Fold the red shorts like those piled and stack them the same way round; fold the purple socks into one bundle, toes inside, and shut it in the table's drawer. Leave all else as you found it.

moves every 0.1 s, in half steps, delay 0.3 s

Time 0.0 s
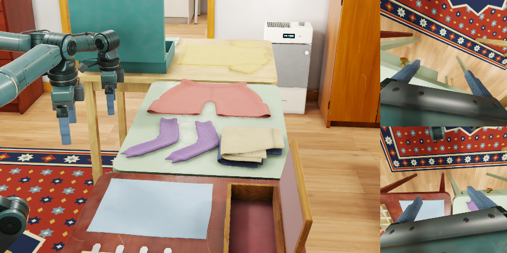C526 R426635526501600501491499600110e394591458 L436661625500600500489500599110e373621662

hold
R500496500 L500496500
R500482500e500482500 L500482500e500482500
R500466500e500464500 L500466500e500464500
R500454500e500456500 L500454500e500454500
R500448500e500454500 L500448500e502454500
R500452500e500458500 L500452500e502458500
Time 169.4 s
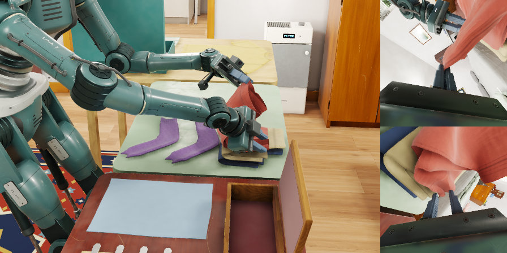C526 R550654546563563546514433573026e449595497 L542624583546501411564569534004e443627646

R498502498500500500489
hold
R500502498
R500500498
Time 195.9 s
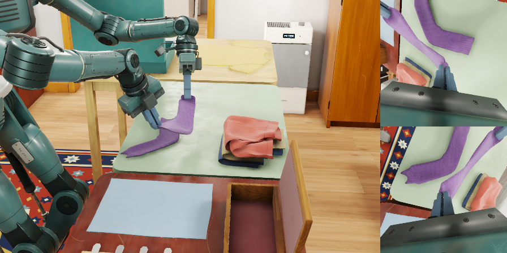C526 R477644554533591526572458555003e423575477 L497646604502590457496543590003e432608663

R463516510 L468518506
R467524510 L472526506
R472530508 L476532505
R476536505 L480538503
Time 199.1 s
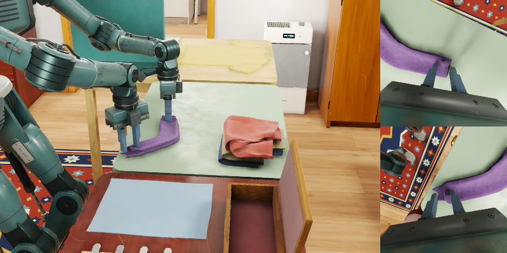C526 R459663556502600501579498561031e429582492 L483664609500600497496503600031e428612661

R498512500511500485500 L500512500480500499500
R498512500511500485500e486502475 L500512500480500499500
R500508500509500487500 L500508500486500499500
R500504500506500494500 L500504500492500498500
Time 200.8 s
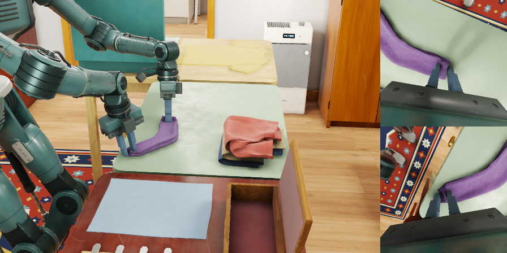C526 R459666556516598512578480560018e425584485 L483667610501598481495519598020e423613666

R508506505502500500487 L502506492498500500494
R506504504500500500500 L500506496
R502504500 L500506498
hold
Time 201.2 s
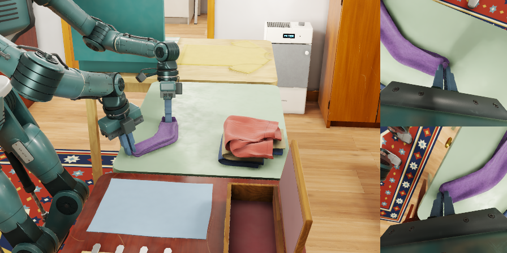C526 R460666557519597515577476559003e424585484 L483667608501597476495524597005e422614666

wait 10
R500500500498500502500 L500506500498500500500
R502494500498498504500
R504486502494498506500 L500504500496500500500
R506476506493496508500 L500504500492500500500
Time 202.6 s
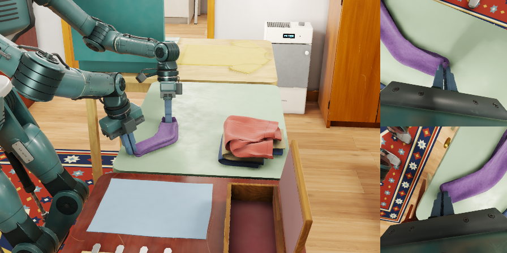C526 R460666557519597515577476559003e424585485 L483667608501597476495525597005e422614666

R511470509493496508500 L500504500488500499500
R515470511491496511500 L500502500488500499500
R519474515491494511500 L500502500488500501500
R523476519491494511500 L500502500488500501500
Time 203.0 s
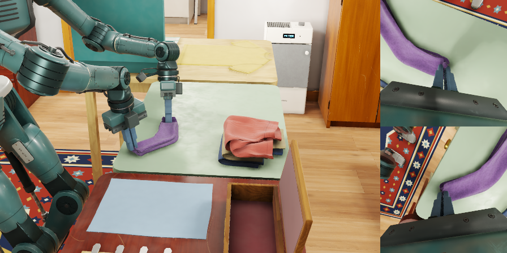C526 R461662558514598511577482562003e427582487 L483667608502596471495529595005e421614667

R523478521491496511500 L500500500486500499500
R523482523491496509500 L500500500488500499500
R523488521492496506500 L500500500490500501500
R521492519494496506500 L500500500490500501500
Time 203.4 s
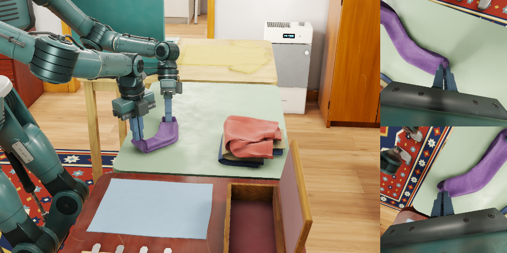C526 R466656562504600504575494566003e432578496 L483667608502592460496540592005e418615669

R515494513496498504500 L500500500492500498500
R509498509496500502500
R504500504 L500500500498500500500
hold
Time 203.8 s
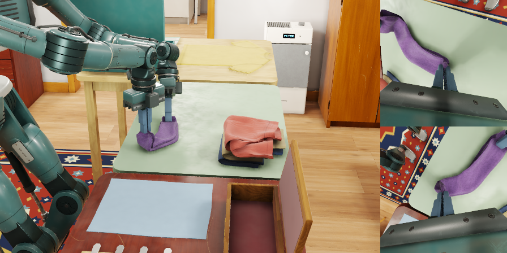C526 R470654566500600500574500568003e434577503 L483666608502589454496546589005e417615670

hold
hold
R502500504500498500500 L500500500498500500500
R506500508 L500500500494500500500
R513502513500496502500 L500500500490500501500
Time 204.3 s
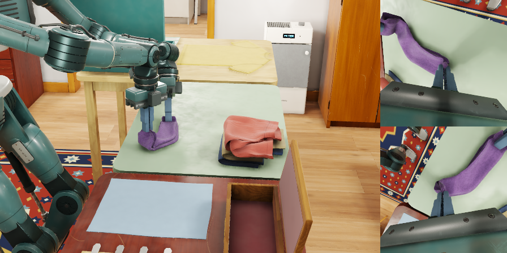C526 R470654567499600499574502567003e435577506 L483666608502588453496547588005e416616670

R519506519500494500500 L500498500488500499500
R524508525500494500500 L500498500490500499500
R526512524500492500500 L500500500492500498500
R524518525500490500500 L500500500
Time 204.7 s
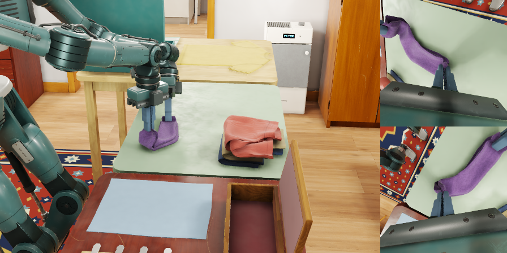C526 R472654568499600499573502569003e435577508 L483666608502586449496551586005e416616670

R523522523500492498500
R517524517500494498500
R511526509
R506520506
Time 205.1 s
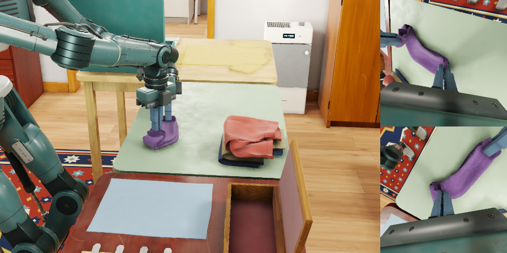C526 R477657574498600499568502573003e435579517 L483666608503583444496556583005e414616671

R504512504500500500510
R504506504500500500508
R504502506500500500513
R506500508
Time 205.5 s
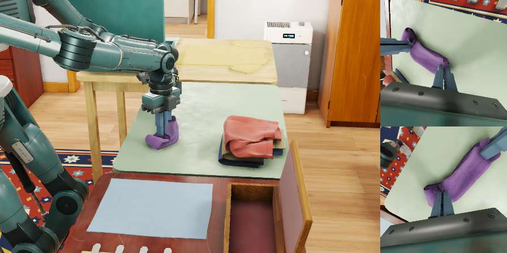C526 R480662576499600498567502575003e434583524 L483666608503583444496556583005e414616671

R506500508
R509496509
R509494511
R506496508
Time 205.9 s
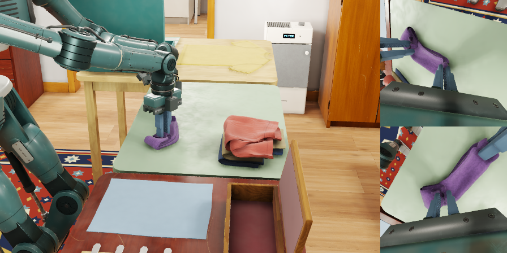C526 R481662577499600498567502575019e434583526 L483666608503583444496556583005e414616671

hold
R500500500
hold
R502500502
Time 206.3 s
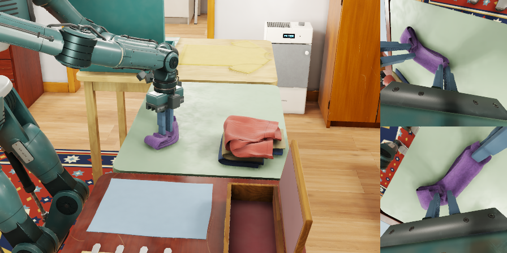C526 R482662579499600498566502575019e434583529 L483666608503583444496556583005e414616671

R508498507
R511494513
R507486510
R502476502
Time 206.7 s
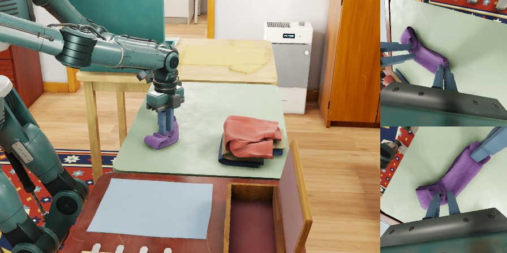C526 R483662580499600498566502575019e434583529 L483666608503583444496556583005e414616671

R502460496502502498500
R499448490504502498503
R499448478508506494500
R494454466513510489504
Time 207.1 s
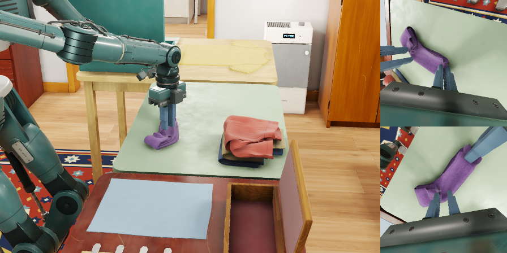C526 R484657581499600499566502575019e434581532 L483666608503583444496556583005e414616671

R489458451517512485500
R484462435517512485503
R479468419517510487500
R474476407517510487500
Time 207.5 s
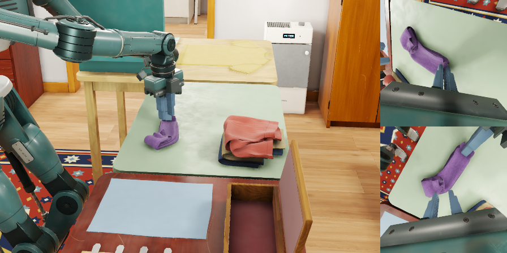C526 R483646576506600506570492571025e437575517 L483666608503583444496556583005e414616671

R472482406515510489500
R475488411513508491500
R480494433510506493500
R487500457506504496503
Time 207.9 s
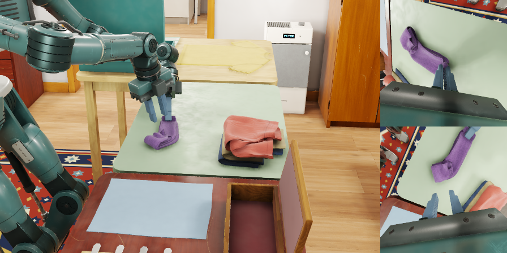C526 R479640557519597517574475562028e431571489 L483666608503583444496556583005e414616671

R495502480
hold
R500500498
hold
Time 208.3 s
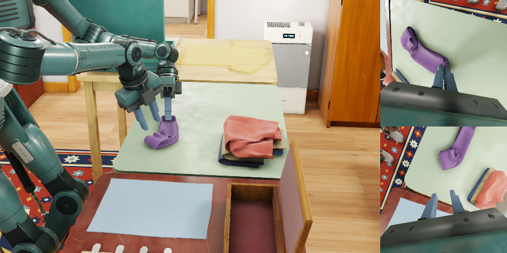C526 R475638544524594523575467557031e421571472 L483666608503583444496556583005e414616671

R500500500
hold
hold
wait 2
R496500496498498498500 L500494500502502500500
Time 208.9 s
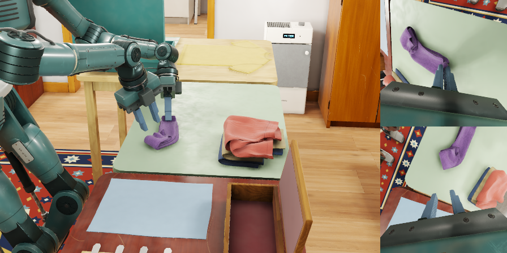C526 R475639544524594522575467557031e420571472 L483666608503583444496556583005e414616671

R491498491496496494503 L500488498504504502500
R483496479491492491500 L500478496506508502500
R474496472487486489504 L498470492510510499500
R466496466485484485500 L495464488514512499500
R464494462483482483504 L495460482514514499500
R461494458481482483500 L495460476514516499500
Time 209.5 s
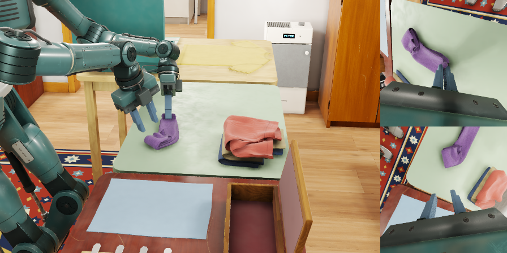C526 R473638542527594520572467561034e418570470 L483663607501584446499554584005e416615671

R461492460481482483504 L492464470514516499500
R461492460481482481500 L490470467514514499500
R464492462481482481503 L490474463514514497500
R466494466483484485500e468486474 L490476461514514497500
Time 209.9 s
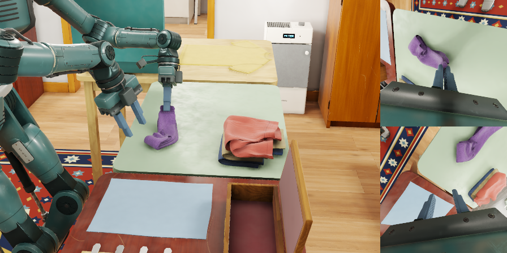C526 R465637533536592512559467574042e412568463 L482655604496590456508544589005e422612669

R470494470485486487500e473488482 L489480459514514497500
R481496479489490491500e477498485 L489488459514514497500
R487498489494494494500 L487492457512514497500
R496500494 L487498455512514497500
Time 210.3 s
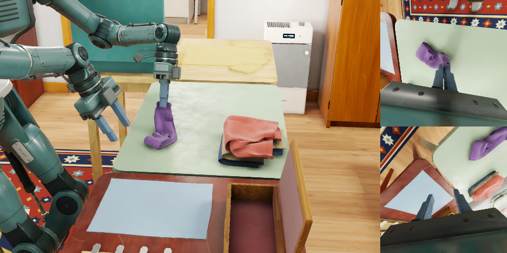C526 R457635525548588505544472585049e404566456 L480649595494594466518535592005e428611663

L489502455514514495500
L489506457514514495500
L489508459514514495500
L490516461514514493500
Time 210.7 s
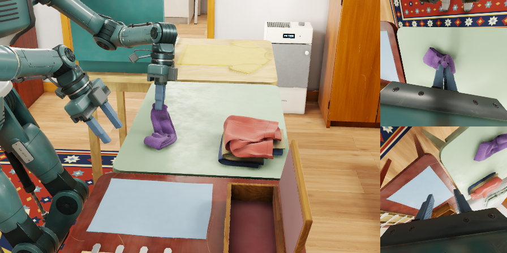C526 R454635522552585502538474589049e401565454 L477647586493597476529525592004e434610655

L490524461514516493500
L492532468516516493500
L492536474516516493500
L495538482514516493500
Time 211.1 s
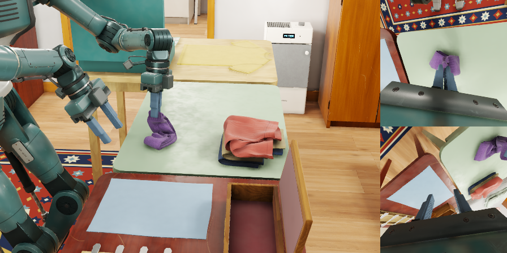C526 R454635522552586502538474589049e401565454 L475649577495599487539514591004e437609645

L497534488510514493500
L500526494508510494500
L498516496504506496500
L500508498
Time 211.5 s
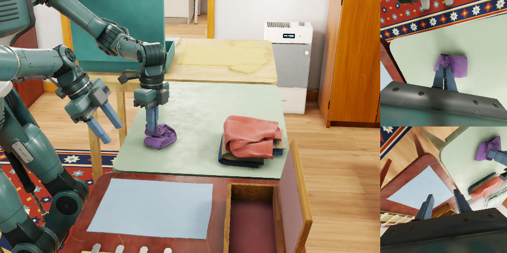C526 R454635522552586502538474589049e401565454 L473658571500600500552500586004e438609636

hold
hold
hold
hold
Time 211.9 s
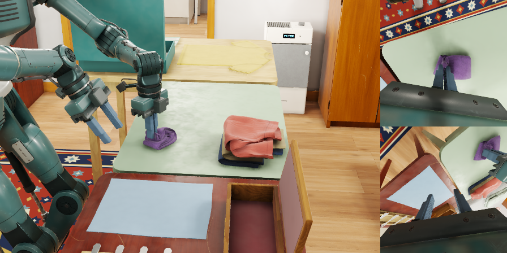C526 R454635522552586502538474589049e401565454 L473661570502600503555497583004e438610635

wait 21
L498502498502500500508
L496504494502500500518
L493504490500500500500
L491504491
L489504487
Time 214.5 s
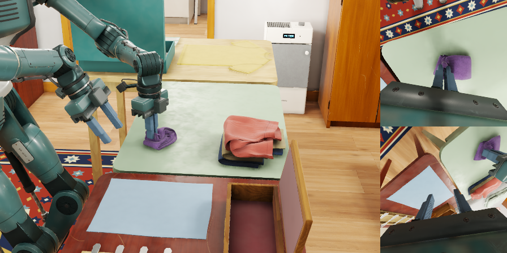C526 R454635522552586502538474589049e401565454 L473661570502600503555496584009e438610635

L489502483
L487500483
L487500483
L487500481
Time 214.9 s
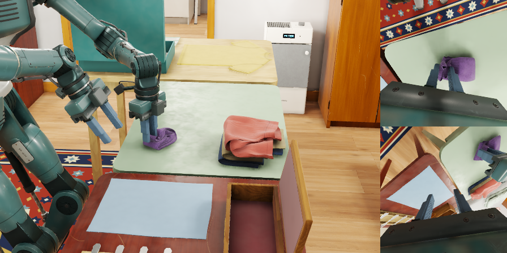C526 R454635522552586502538474589049e401565454 L471662568502600503555496584022e437610633

L489500483
L493500490
hold
hold
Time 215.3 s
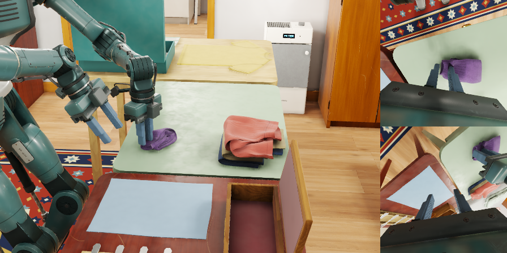C526 R454635522552586502538474589049e401565454 L469662564502600503555496584022e437611630

hold
L500490500498496500503
L500478498498492500510
L498462498498484502500e510490501
L498450496496478502508
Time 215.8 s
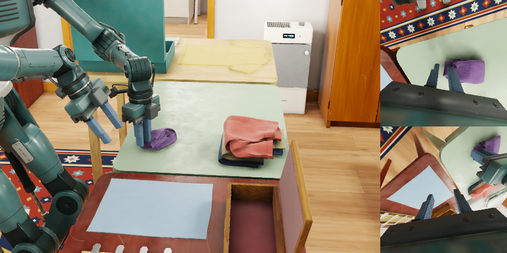C526 R454635522552586502538474589049e401565454 L468662562502600503555496584023e436611629

L500462498496470502500
L500480500498464502506
L500490502500462502500
L502494502500464500507
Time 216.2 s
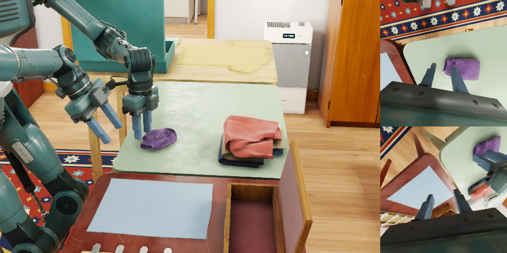C526 R454635522552586502538474589049e401565454 L467655562501600501545499589041e438609630

L502496504500464500500
L502496506500462500506
L506496506500462500500
L506498508500462500507
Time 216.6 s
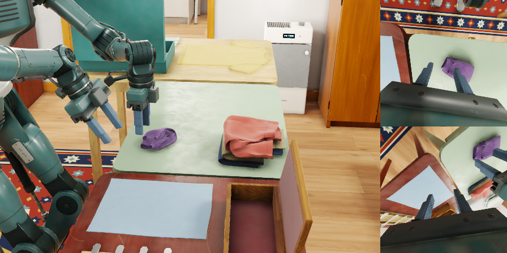C526 R454635522552586502538474589049e401565454 L468651562500600500519500598054e437611629

L507498510500462500500
L507498512500462500507
L509498511500464500500
L509498513500464500506
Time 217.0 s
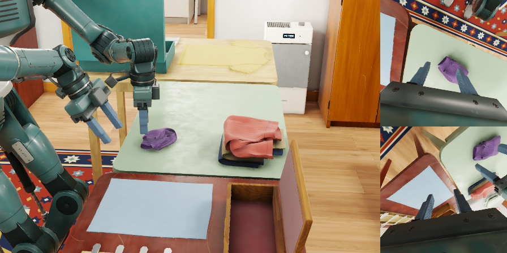C526 R454635522552586502538474589049e401565454 L469651563500600500490500600067e435612628

L511498515500462500500
L511500517500462500507
L513500517500462500500e498504506
L513500519502462500506
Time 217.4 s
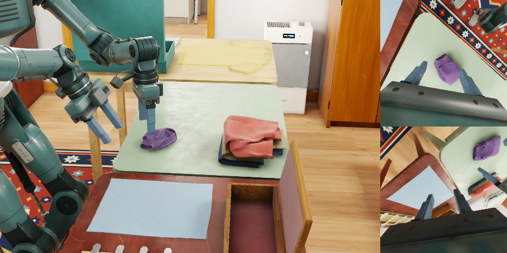C526 R454635522552586502538474589049e401565454 L470650566500600500463500593080e433614628

L515498521502464500500
L515500523500464500505
L515500521500466500500
L513500519500472500500
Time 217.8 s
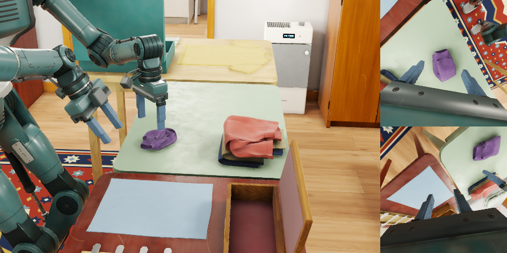C526 R454635522552586502538474589049e401566454 L473650570500600500438500578093e432615629

L509500513500480500500
L505500510500488500500
L502500504500494500500
L502500502500498500503
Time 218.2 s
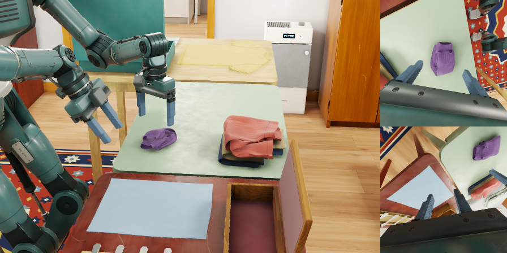C526 R454635522552586502538474589049e401566454 L476650574500600500420500560098e431616630

hold
L500500500
hold
hold
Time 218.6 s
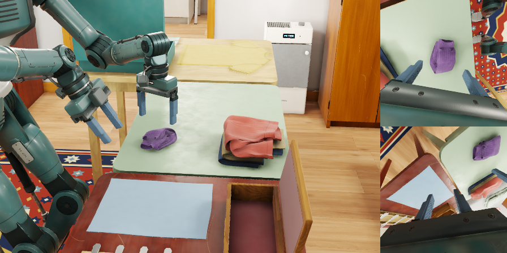C526 R454635522552586502538474589049e401566454 L477650576500600500417500555101e431617630

L500506498500498500500
L500514496500496500507
L500524494500492500500
L500534494500490500509
L500546496500490500500
L500550496
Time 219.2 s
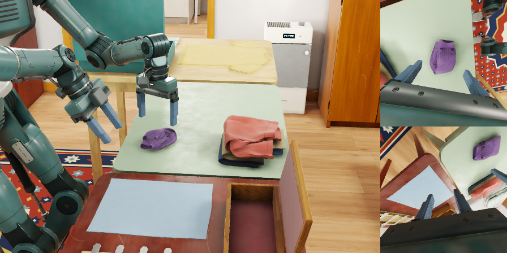C526 R454635522552586502538474589049e401566454 L477651575500600500416500554102e430617630

L498548498500496500500
L500542500
L500530500
L500518500
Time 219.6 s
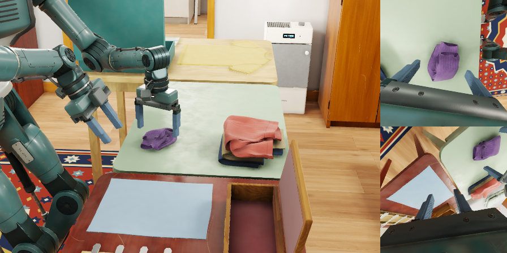C526 R454635522552586502538474589049e401566454 L477660575500600500413500549110e428619629

hold
hold
L500500500500500500489
hold
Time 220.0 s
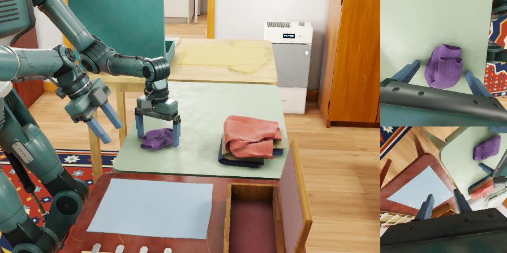C526 R454635522552586502538474589049e401566454 L477667574500600500412500548110e426620629

hold
hold
L502500500500500500488
hold
